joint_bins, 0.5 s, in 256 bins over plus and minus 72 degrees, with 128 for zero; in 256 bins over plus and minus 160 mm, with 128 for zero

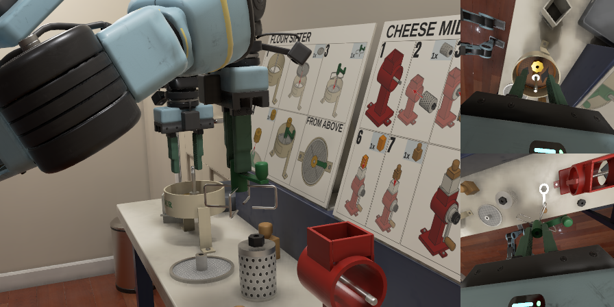R joints 150 60 -96 105 -69 106 -132, 454 -328 240, 0 1 -100, -2 -100 -1, 20. L joints 140 26 -99 98 -71 89 -13, 494 97 152, 0 1 -100, 99 13 0, 39. Torso joints 382. Base. Camera 207 -1016 388, 32 93 -19, 94 -33 -5

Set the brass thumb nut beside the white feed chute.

128 128 128 128 128 128 128 0 120 128 121 132 119 118 126 90 128 128 128 128
